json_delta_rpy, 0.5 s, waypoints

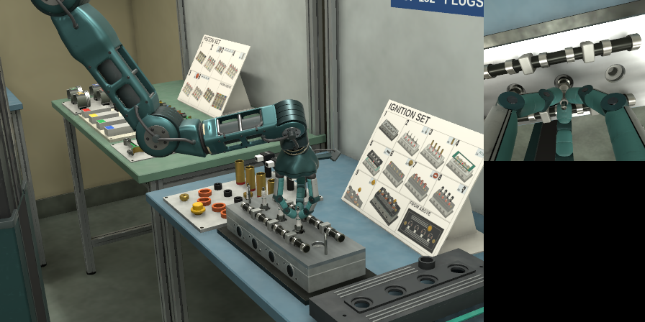R 523 -50 114, 0 -1 -100, -42 -91 1, 6, tips 0 -12 150, 9 5 150, -10 6 151. Base. Camera 180 -1392 715, 16 93 -33, 98 -18 -6

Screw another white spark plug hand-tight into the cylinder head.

{"arm": {"position": {"x": -0.2, "y": 0.1, "z": 0.8}, "rotation": {"roll": 0.3, "pitch": -0.4, "yaw": -59.3}, "grip": 0.00, "thumb": {"thumb_x": 0.0, "thumb_y": 5.4, "thumb_z": -2.7}, "index": {"index_x": -6.3, "index_y": -3.7, "index_z": -3.7}, "middle": {"middle_x": 6.2, "middle_y": -3.6, "middle_z": -3.8}}}
